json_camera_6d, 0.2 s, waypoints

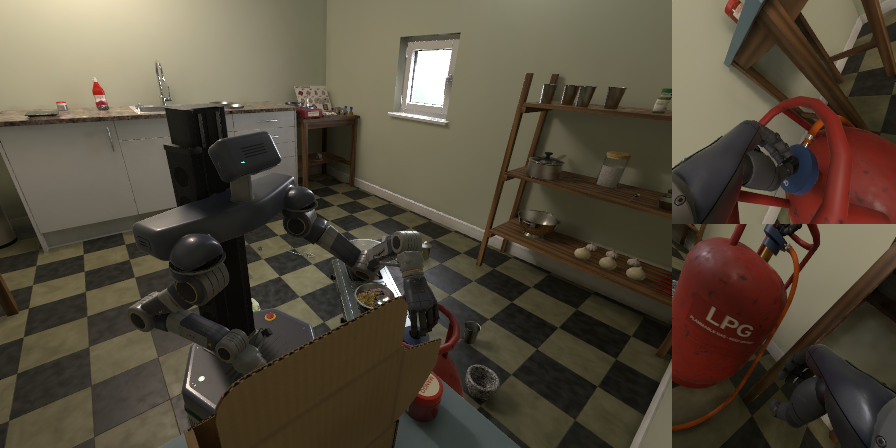R -120 503 882, 28 91 29, 86 -11 -49, 31, tips 15 24 124, 21 69 126, 4 70 126, -13 70 121, -28 72 109. L 216 284 861, 12 95 30, -4 -30 95, 3, tips 15 -42 123, 23 -60 126, 5 -62 126, -13 -55 122, -28 -56 109. Base. Camera 1241, 3 -90 -44
{"right": {"position": [-0.120, 0.503, 0.882], "rotation": [0.416, -0.390, 0.821, 0.864, -0.113, -0.491], "gripper": 0.031, "thumb": [0.015, 0.024, 0.124], "index": [0.021, 0.069, 0.126], "middle": [0.004, 0.070, 0.126], "ring": [-0.013, 0.070, 0.121], "little": [-0.028, 0.072, 0.109]}, "left": {"position": [0.216, 0.284, 0.861], "rotation": [-0.992, 0.123, -0.005, -0.041, -0.296, 0.954], "gripper": 0.003, "thumb": [0.015, -0.042, 0.123], "index": [0.023, -0.060, 0.126], "middle": [0.005, -0.062, 0.126], "ring": [-0.013, -0.055, 0.122], "little": [-0.028, -0.056, 0.109]}, "base": [0.000, 0.000, 0.000]}

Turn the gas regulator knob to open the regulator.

{"right": {"position": [-0.119, 0.502, 0.882], "rotation": [0.424, -0.390, 0.818, 0.860, -0.111, -0.498], "gripper": 0.030, "thumb": [0.015, 0.024, 0.124], "index": [0.021, 0.069, 0.126], "middle": [0.004, 0.070, 0.125], "ring": [-0.013, 0.069, 0.121], "little": [-0.028, 0.071, 0.109]}, "left": {"position": [0.219, 0.286, 0.860], "rotation": [-0.937, 0.205, -0.284, -0.330, -0.244, 0.912], "gripper": 0.000, "thumb": [0.020, -0.067, 0.111], "index": [0.020, -0.042, 0.118], "middle": [0.005, -0.049, 0.121], "ring": [-0.013, -0.055, 0.122], "little": [-0.028, -0.056, 0.109]}, "base": [0.001, 0.000, 0.001]}
